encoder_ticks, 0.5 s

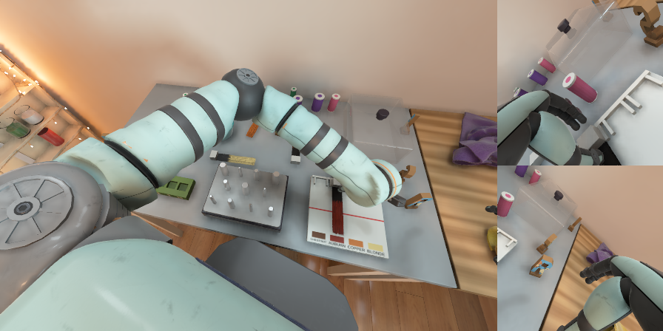R joints 10 65 6 140 86 -107 79, 391 -317 956, 0 0 -100, 100 0 0, 81, tips 13 -10 103, 18 89 104, 3 90 105. L joints 90 15 -92 95 82 -109 154, 449 -61 841, -2 1 -100, -97 -25 1, 39, tips 13 -14 105, 18 -65 105, 3 -65 105. Torso joints 234. Base. Head 28 52. Camera 127 33 1343, 43 29 -86, 47 -88 -7
2163,2791,2113,3646,3021,831,2945,81,13,-10,103,18,89,104,3,90,105,3077,2223,999,3126,2986,811,3804,39,13,-14,105,18,-65,105,3,-65,105,234,0,0,2048,2368,2640

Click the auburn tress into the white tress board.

2163,2790,2113,3646,3021,831,2945,81,13,-10,103,18,89,104,3,90,105,3100,2214,993,3176,3020,769,3881,39,13,-13,105,18,-65,105,3,-65,105,234,0,0,2048,2367,2640
